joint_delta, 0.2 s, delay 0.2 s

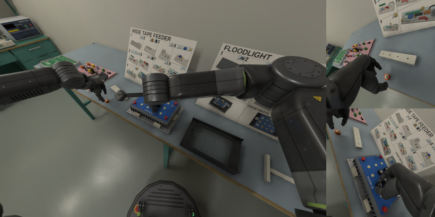R joints 106 10 -94 107 -121 84 -90, 464 76 73, 1 0 -100, 98 18 1, 7, tips 15 30 124, 16 58 126, 6 45 63, -10 43 56, -22 42 51. L joints 123 65 -121 106 64 -58 62, 550 360 47, 0 0 -100, -98 -22 0, 28, tips 15 -17 124, 15 -76 125, 6 -43 74, -10 -41 66, -21 -39 60. Torso joints 194. Base. Head 4 42. Camera 148 8 452, 64 5 -77, 7 -100 -1

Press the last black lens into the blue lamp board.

R489497488498489494505493t504533486i507466482m500500500r500500500l501499499 L500499500497502501498499t500500500i500501500m500500499r500500500l500500500 B500500500
